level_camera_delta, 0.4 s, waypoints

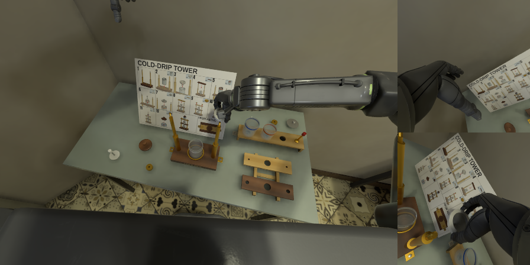R 81 447 351, 0 100 0, -37 0 93, 52, tips 13 7 105, 20 71 106, 5 72 105, -9 35 47, -18 35 43. L -163 161 424, 0 100 0, -5 0 -100, 81, tips 13 10 103, 18 -89 104, 3 -90 105, -11 -90 102, -24 -88 86. Base. Head 3 59. Camera 678, 0 85 52, 100 0 0

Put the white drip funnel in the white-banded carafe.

R407535467500500501485t501515499i499495500m500491499r500500500l501499501 L500500500500500500500 B500500500 E500500
